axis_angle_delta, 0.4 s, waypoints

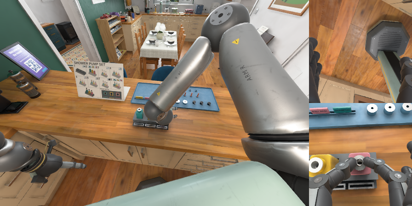R 501 -158 1070, 62 -24 -75, -32 -95 4, 8, tips 0 -15 144, 23 78 144, 0 11 146, -23 78 145. L 299 362 1038, 0 0 -100, 0 -100 0, 126, tips 0 76 145, 23 -74 147, 0 -74 147, -23 -74 147. Base. Camera 131 -15 1589, 65 -15 -75, -22 -98 0

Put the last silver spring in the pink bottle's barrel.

right position: 0.0 0.0 0.0; gripper: 1.2; thumb: 0.0 -0.3 0.0; index: 0.0 0.1 0.0; middle: 0.0 0.3 0.0; ring: 0.0 0.1 0.0
left position: 0.0 0.0 0.0
base: 0.0 0.0 0.0
